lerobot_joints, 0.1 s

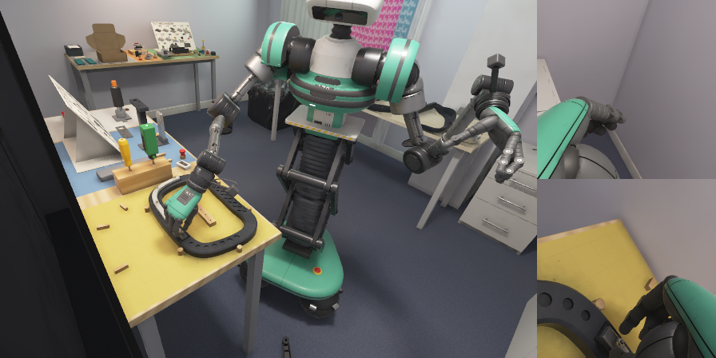R joints 41 27 -46 75 10 -65 40, 609 -224 50, 1 -21 -98, 100 -9 3, 7, tips 15 31 124, 15 63 126, 7 43 73, -10 40 65, -21 39 59. L joints 3 27 48 140 48 -93 64, 397 407 398, 64 -49 -59, -61 -80 0, 96, tips 15 12 123, 21 -106 124, 4 -106 125, -13 -107 122, -28 -104 102. Torso joints 323. Base. Camera 1053 217 656, -76 -31 -56, -43 90 8
{"right_j1.pos": 41.1, "right_j2.pos": 27.1, "right_j3.pos": -46.1, "right_j4.pos": 75.4, "right_j5.pos": 10.2, "right_j6.pos": -65.0, "right_j7.pos": 39.8, "right_grip.pos": 7, "right_thumb_x.pos": 14.6, "right_thumb_y.pos": 31.2, "right_thumb_z.pos": 124.2, "right_index_x.pos": 15.2, "right_index_y.pos": 63.0, "right_index_z.pos": 125.8, "right_middle_x.pos": 6.6, "right_middle_y.pos": 43.4, "right_middle_z.pos": 72.7, "right_ring_x.pos": -9.5, "right_ring_y.pos": 40.3, "right_ring_z.pos": 64.7, "right_little_x.pos": -21.4, "right_little_y.pos": 39.2, "right_little_z.pos": 58.7, "left_j1.pos": 3.4, "left_j2.pos": 26.9, "left_j3.pos": 48.1, "left_j4.pos": 139.6, "left_j5.pos": 48.0, "left_j6.pos": -92.7, "left_j7.pos": 63.9, "left_grip.pos": 100, "left_thumb_x.pos": 15.0, "left_thumb_y.pos": 12.0, "left_thumb_z.pos": 123.1, "left_index_x.pos": 21.1, "left_index_y.pos": -105.6, "left_index_z.pos": 124.2, "left_middle_x.pos": 4.0, "left_middle_y.pos": -106.2, "left_middle_z.pos": 125.3, "left_ring_x.pos": -12.6, "left_ring_y.pos": -106.9, "left_ring_z.pos": 121.5, "left_little_x.pos": -28.1, "left_little_y.pos": -104.4, "left_little_z.pos": 102.2, "t1.pos": 323.0, "forward.pos": 0.0, "left.pos": 0.0, "turn_left.pos": 0.0}

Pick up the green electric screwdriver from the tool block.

{"right_j1.pos": 41.6, "right_j2.pos": 27.8, "right_j3.pos": -45.5, "right_j4.pos": 77.4, "right_j5.pos": 11.0, "right_j6.pos": -67.1, "right_j7.pos": 39.1, "right_grip.pos": 8, "right_thumb_x.pos": 14.6, "right_thumb_y.pos": 31.4, "right_thumb_z.pos": 124.2, "right_index_x.pos": 15.0, "right_index_y.pos": 63.3, "right_index_z.pos": 125.8, "right_middle_x.pos": 6.6, "right_middle_y.pos": 43.4, "right_middle_z.pos": 73.6, "right_ring_x.pos": -9.5, "right_ring_y.pos": 40.2, "right_ring_z.pos": 65.5, "right_little_x.pos": -21.4, "right_little_y.pos": 39.2, "right_little_z.pos": 59.6, "left_j1.pos": 3.4, "left_j2.pos": 26.9, "left_j3.pos": 48.2, "left_j4.pos": 139.7, "left_j5.pos": 48.0, "left_j6.pos": -92.7, "left_j7.pos": 63.9, "left_grip.pos": 100, "left_thumb_x.pos": 15.0, "left_thumb_y.pos": 11.9, "left_thumb_z.pos": 123.1, "left_index_x.pos": 21.1, "left_index_y.pos": -105.6, "left_index_z.pos": 124.2, "left_middle_x.pos": 4.0, "left_middle_y.pos": -106.2, "left_middle_z.pos": 125.3, "left_ring_x.pos": -12.6, "left_ring_y.pos": -106.9, "left_ring_z.pos": 121.5, "left_little_x.pos": -28.2, "left_little_y.pos": -104.4, "left_little_z.pos": 102.2, "t1.pos": 323.0, "forward.pos": 0.0, "left.pos": 0.0, "turn_left.pos": 0.0}
